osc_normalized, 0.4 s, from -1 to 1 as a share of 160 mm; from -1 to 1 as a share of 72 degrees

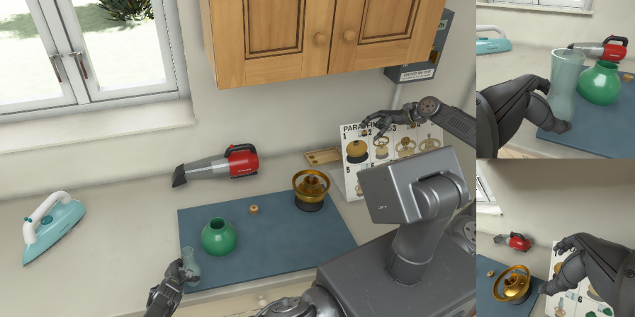R 571 -412 306, 12 69 -71, 98 -18 -1, 67, tips 12 0 104, 20 79 106, 5 79 105, -8 34 55, -18 33 50. L 493 306 66, 20 -67 -71, -96 -29 0, 55, tips 13 -5 105, 20 -72 105, 5 -73 105, -8 -34 54, -18 -33 49. Base. Camera -164 398 1030, 71 -30 -63, -42 -90 -5

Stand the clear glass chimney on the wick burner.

[0.000, 0.000, 0.000, 0.000, 0.000, 0.000, -0.66, 0.000, 0.000, 0.000, 0.000, 0.000, 0.000, 0.000, 0.000, 0.000, 0.000, 0.000, 0.000, 0.000, 0.000, 0.000, 0.011, -0.040, 0.097, 0.000, 0.000, 0.000, 0.03, -0.001, -0.015, -0.005, 0.002, 0.020, -0.006, 0.000, 0.024, -0.008, 0.000, 0.000, -0.015, -0.002, 0.000, -0.011, 0.000, 0.000, 0.000]
